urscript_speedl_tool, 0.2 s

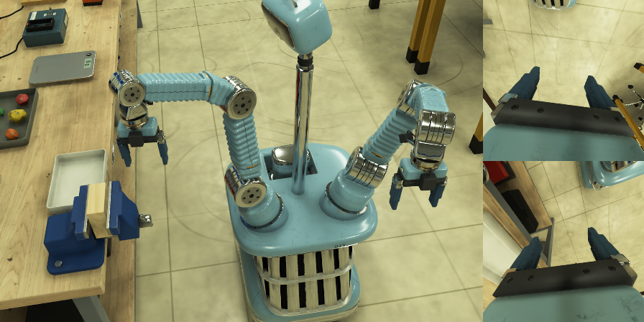R -296 908 935, 4 100 -8, 100 -4 -1, 90. L 378 925 776, -2 100 -8, 100 3 7, 88. Camera 1861, -3 70 71, 100 4 0

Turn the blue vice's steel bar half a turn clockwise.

speedl(in_tool([-0.077, -0.007, -0.017, -0.24, -0.46, 0.95]), a=5) # right
rq_move(11) # right
speedl(in_tool([0.006, -0.234, 0.028, 0.19, -0.45, 0.48]), a=5) # left
rq_move(26) # left
